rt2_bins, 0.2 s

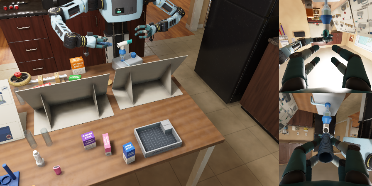R 443 -255 1122, -23 92 -31, -96 -26 -9, 18, tips 19 -16 131, 19 18 130, -19 3 129, -19 -7 129. L 381 -1 1110, 19 -98 0, 98 19 2, 30, tips 19 23 130, 19 -23 131, -19 -23 131, -19 23 131. Base. Camera 1576 -543 1731, -68 32 -66, 40 91 3

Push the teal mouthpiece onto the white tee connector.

0 127 133 124 151 142 126 247 128 128 128 128 128 128 128 128 128 128 128 128 128 128 128 128 128 128 188 128 128 128 128 128 128 128 128 128 128 128 128 128 128 128
